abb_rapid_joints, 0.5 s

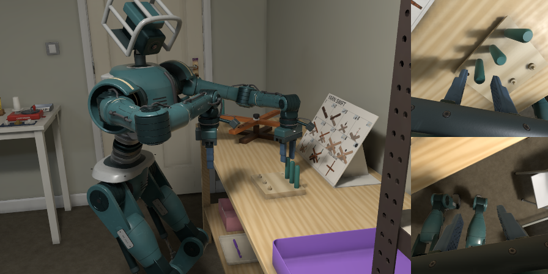R joints 93 42 -89 128 93 -90 68, 332 -121 172, 0 1 -100, 33 -95 -1, 58. L joints 72 28 -71 79 73 -97 19, 537 153 107, 0 0 -100, -46 -89 0, 40. Torso joints 368. Base. Camera 781 -1296 659, -35 89 -31, 93 36 -3
T_ROB_R: MoveAbsJ [92.7,41.8,-89.3,128.4,93.2,-90.4,67.6], vmax, fine, tool0;
T_ROB_R: g_MoveTo 57.6;
T_ROB_L: MoveAbsJ [72.4,28.4,-70.9,79.2,73.0,-97.1,19.5], vmax, fine, tool0;
T_ROB_L: g_MoveTo 39.8;
Set_torso [367.7];
Set_base [0.0,0.0,0.0];

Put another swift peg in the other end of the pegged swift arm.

T_ROB_L: MoveAbsJ [70.2,28.1,-71.6,78.3,71.4,-94.7,18.9], vmax, fine, tool0;
